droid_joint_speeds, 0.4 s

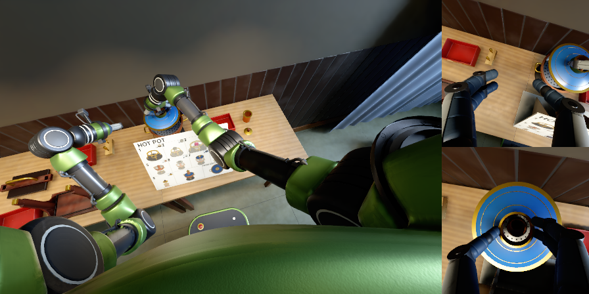R joints -29 41 61 36 -76 91, 681 172 231, 36 11 -92, 32 -95 1, 50, tips 0 -33 144, 12 34 146, -12 35 146. L joints 28 7 127 48 -102 90, 542 352 322, 55 15 -82, 27 -96 0, 58, tips 0 38 146, 12 -37 147, -12 -37 147. Torso joints 722. Base. Camera 96 -12 907, 43 -10 -90, -22 -98 0

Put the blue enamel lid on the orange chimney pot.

[0.00, -0.01, -0.25, 0.05, 0.21, -0.16, 0.72, 0.000, -0.003, 0.004, 0.000, 0.000, 0.000, 0.000, 0.000, 0.000, 0.00, 0.00, 0.00, 0.00, 0.00, 0.00, 0.54, 0.000, 0.000, 0.000, 0.000, 0.000, 0.000, 0.000, 0.000, 0.000, 0.000, 0.000, 0.000, 0.000]
